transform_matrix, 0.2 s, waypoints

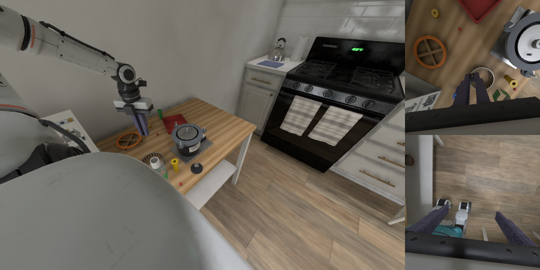R 313 -202 355, 0 0 -100, 0 -100 0, 128. L 273 577 158, -1 1 -100, 62 -78 -1, 13. Base. Head 45 42. Camera 129 59 562, 53 52 -67, 71 -71 0
right matrix: 1.000 0.000 0.000 0.313 0.000 -1.000 0.000 -0.202 0.000 0.000 -1.000 0.355; gripper: 0.128
left matrix: 0.781 0.625 -0.005 0.273 0.625 -0.781 0.007 0.577 0.000 -0.009 -1.000 0.158; gripper: 0.013
base: 0.000 0.000 0.000
head: 0.783 0.732

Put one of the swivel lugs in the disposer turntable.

right matrix: 1.000 0.000 0.000 0.312 0.000 -1.000 0.001 -0.203 0.000 -0.001 -1.000 0.355
left matrix: 0.869 0.495 0.001 0.305 0.495 -0.869 0.001 0.554 0.002 0.000 -1.000 0.168; gripper: 0.000
head: 0.772 0.734
